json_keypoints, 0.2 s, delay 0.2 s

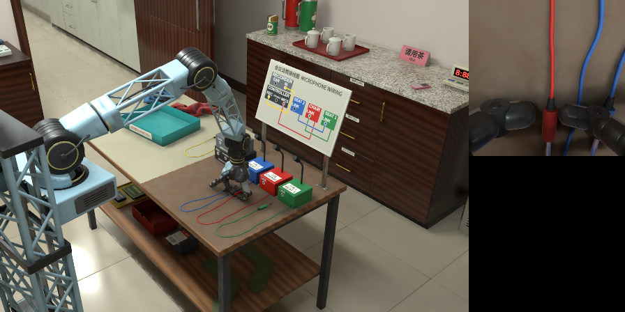R 785 -61 3, 1 3 -100, 6 100 3, 21, tips 0 -23 157, 30 122 159, 0 21 160, -30 122 159. Base. Camera -569 -1304 1280, 63 59 -51, 68 -73 0
{"arm": {"points": [783.8, -65.4, 123.4, 783.3, -82.1, 2.8, 785.7, -40.9, 4.2], "thumb": [0.0, -23.3, 157.2], "index": [30.3, 122.3, 159.2], "middle": [0.0, 21.3, 160.1], "ring": [-30.3, 122.3, 159.2]}, "base": [0.0, 0.0, 0.000]}

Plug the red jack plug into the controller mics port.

{"arm": {"points": [783.0, -62.3, 123.2, 782.5, -79.1, 2.6, 784.8, -37.6, 4.0], "thumb": [0.0, -23.6, 158.1], "index": [30.3, 125.6, 156.0], "middle": [0.0, 21.7, 160.3], "ring": [-30.3, 125.6, 156.0]}}
